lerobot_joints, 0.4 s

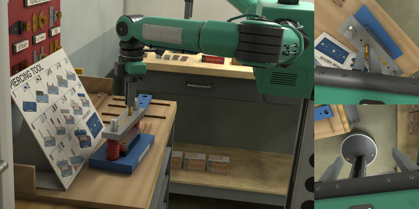R joints 119 51 -86 123 -60 101 -104, 409 -202 341, 0 1 -100, 0 -100 -1, 110. L joints 124 75 -124 110 -82 87 64, 500 449 167, -1 0 -100, -52 85 1, 10. Torso joints 615. Base. Camera 254 1670 566, 13 -94 -31, -99 -16 6
{"right_j1.pos": 119.4, "right_j2.pos": 51.3, "right_j3.pos": -86.1, "right_j4.pos": 123.5, "right_j5.pos": -59.6, "right_j6.pos": 101.0, "right_j7.pos": -104.1, "right_grip.pos": 100, "left_j1.pos": 124.5, "left_j2.pos": 74.6, "left_j3.pos": -123.8, "left_j4.pos": 110.3, "left_j5.pos": -82.1, "left_j6.pos": 87.0, "left_j7.pos": 64.5, "left_grip.pos": 9, "t1.pos": 615.4, "forward.pos": 0.0, "left.pos": 0.0, "turn_left.pos": 0.0}

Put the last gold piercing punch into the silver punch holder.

{"right_j1.pos": 119.4, "right_j2.pos": 51.1, "right_j3.pos": -86.1, "right_j4.pos": 123.3, "right_j5.pos": -59.6, "right_j6.pos": 101.1, "right_j7.pos": -104.1, "right_grip.pos": 100, "left_j1.pos": 121.9, "left_j2.pos": 74.8, "left_j3.pos": -122.9, "left_j4.pos": 110.1, "left_j5.pos": -82.9, "left_j6.pos": 85.7, "left_j7.pos": 64.3, "left_grip.pos": 0, "t1.pos": 614.6, "forward.pos": 0.0, "left.pos": 0.0, "turn_left.pos": 0.0}
